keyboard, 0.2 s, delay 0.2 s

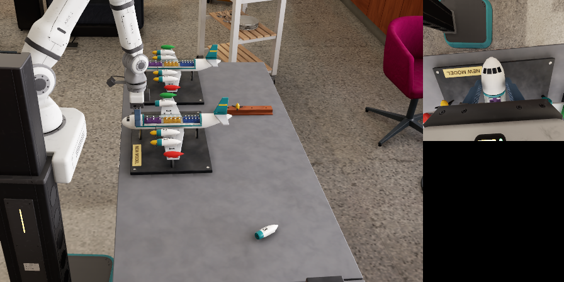R -216 969 1582, 1 100 1, -12 0 99, 53. Base. Camera 1073, 3 55 83, 100 -5 0

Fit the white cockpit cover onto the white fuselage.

> r8 x10
